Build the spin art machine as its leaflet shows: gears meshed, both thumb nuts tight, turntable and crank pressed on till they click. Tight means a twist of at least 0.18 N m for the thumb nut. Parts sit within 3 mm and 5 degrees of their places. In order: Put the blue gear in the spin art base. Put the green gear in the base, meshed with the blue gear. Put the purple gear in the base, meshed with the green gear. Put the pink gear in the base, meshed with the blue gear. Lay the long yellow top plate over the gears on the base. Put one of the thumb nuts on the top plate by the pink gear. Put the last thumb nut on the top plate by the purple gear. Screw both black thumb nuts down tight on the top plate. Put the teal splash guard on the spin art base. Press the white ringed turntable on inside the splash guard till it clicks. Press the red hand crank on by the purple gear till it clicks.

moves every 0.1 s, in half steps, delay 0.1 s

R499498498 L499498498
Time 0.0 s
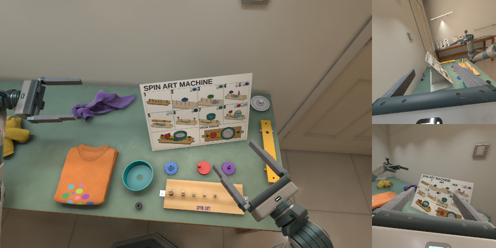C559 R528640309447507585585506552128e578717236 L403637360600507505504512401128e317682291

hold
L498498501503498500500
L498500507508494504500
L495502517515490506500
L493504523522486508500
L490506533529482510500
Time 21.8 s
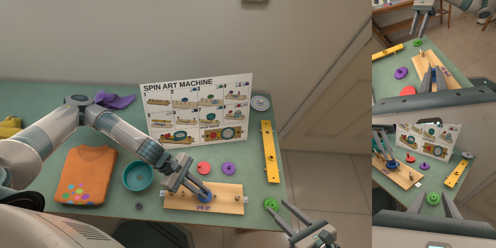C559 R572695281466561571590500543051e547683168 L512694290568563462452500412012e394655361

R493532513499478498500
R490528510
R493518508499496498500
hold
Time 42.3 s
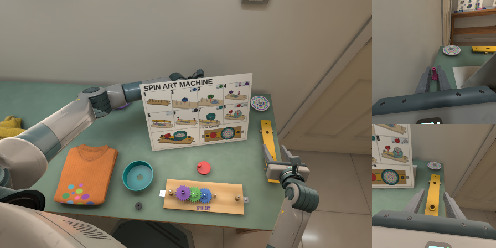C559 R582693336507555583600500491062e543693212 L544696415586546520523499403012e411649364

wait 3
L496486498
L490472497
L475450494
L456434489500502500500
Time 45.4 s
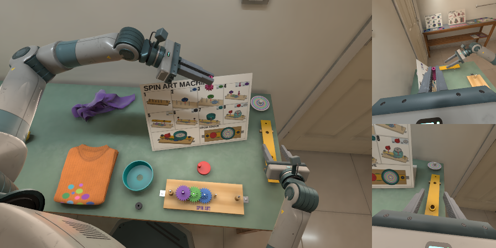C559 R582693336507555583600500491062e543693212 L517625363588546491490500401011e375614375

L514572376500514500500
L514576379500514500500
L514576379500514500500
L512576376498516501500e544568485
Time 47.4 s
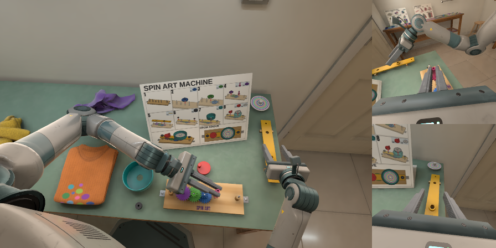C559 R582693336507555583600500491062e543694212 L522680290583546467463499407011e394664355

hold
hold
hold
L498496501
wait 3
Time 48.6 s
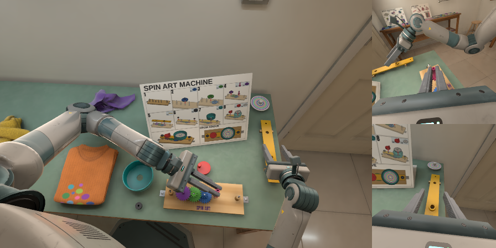C559 R582693336507555583600500491062e543694212 L521681290581546463459499409011e395661357

L499514498
hold
hold
hold
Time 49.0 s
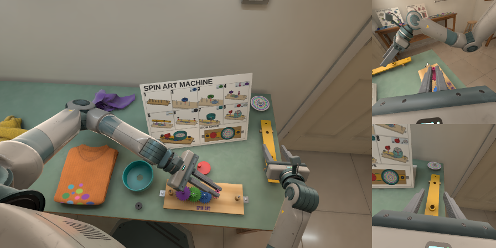C559 R582693336507555583600500491062e543694212 L522684290580546460456499410011e395659358

hold
R500506503 L497506500
R501514507 L497514500
R501524512 L497524500
R501530514499500498500 L497530500
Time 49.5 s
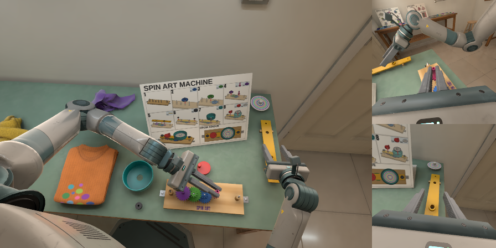C559 R582694337507555583600500491062e543694212 L522685290580546460456499410011e394660358

R501532514 L497532500
R500532516 L497532500
R500528513 L498528501e498502497
R499524511 L498524501
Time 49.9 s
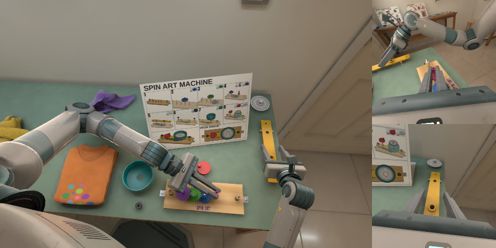C559 R582699339507555583600500491062e542694213 L522690290580546460456499410011e393662356

R499514506 L498516501
hold
hold
R500500500500502500460
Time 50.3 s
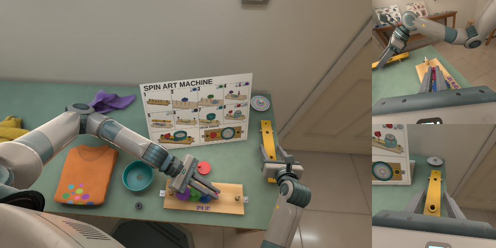C559 R582702340507555583600500491062e541694213 L522693290580546460456499410011e393662356

R500498500500502500460
R498498501500500500460
R499498498500500500490
R499498498502500499490
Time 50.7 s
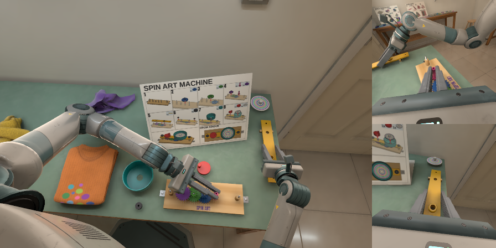C559 R582703341508555583600500491043e541694214 L522693290580546460456499410011e393662356

R499498498502500499490
hold
R497498500500500500500
hold
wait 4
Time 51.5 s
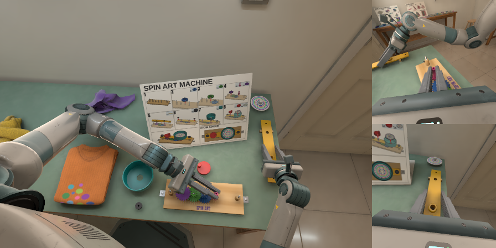C559 R582703341508555583600500491043e541694213 L522693290580546460456499410011e393662356

R500498500 L497502500501500502519
hold
L499498498
hold
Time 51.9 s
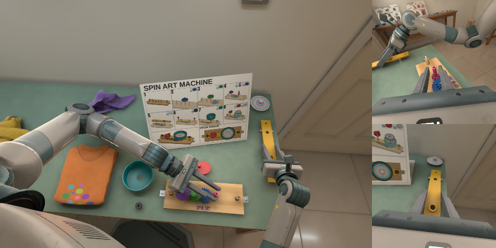C559 R582703341508555583600500491043e541694214 L521693290579546460456499410030e393662356

R499492498 L497492500
R499482498 L491482502
R495462494500494500500e517494505 L482464506
R492438483500484500500e540482499 L474442513
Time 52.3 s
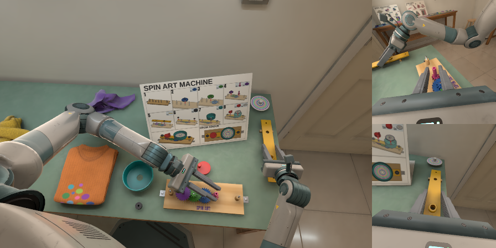C559 R582701341508555583600500491043e541694214 L521692290579546460456499410030e393662356

R483420465500472500500 L465420527500496500500
R471410444500462500500 L464402549500494500500e464434541
R456416428500454500500 L465398571501488502503e456422545
R442426421500452500500 L471402592502484503500e455414546
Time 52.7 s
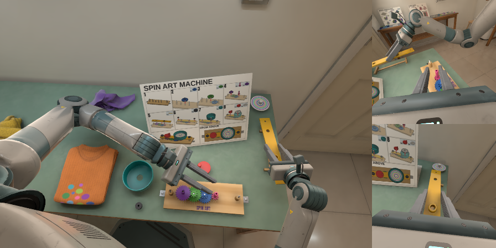C559 R580689335496555583600499505043e549691211 L516680296580547462458499409032e389656360

R431442422500450500500 L478410607502480503500e455416540
R422456427500450500500 L485418619502478503500e456418535
R413470431498448501500 L490422626502476503500e457424529
R405480438498448501500 L492424629502474503500e461424525
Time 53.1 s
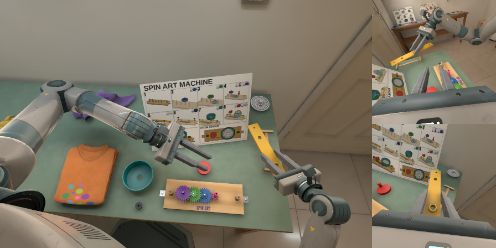C559 R569680323474555579595499532043e558685201 L513665313583549472468500405033e381643367

R401486443500450503500 L492424629501474504503
R398494448501450502500 L491422627501474504500
R396498452500450500500 L490418623501476502500
R393502455500450500500 L489414618501478502500
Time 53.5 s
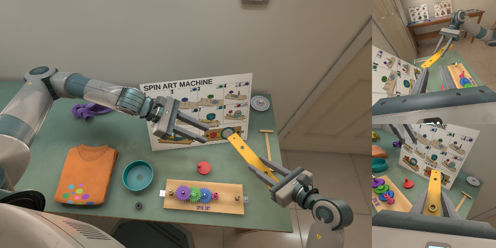C559 R554678314453555569583499556043e562682197 L511653334585551484482500402036e375630371

R391504456498450501500e502500516 L488410617501480502500e470428511
R391506456498450501500e497504522 L484410615500480500500e472428510
R391506459498450501500 L482412616502482499503
R394506459500450500500 L479416619502482499500
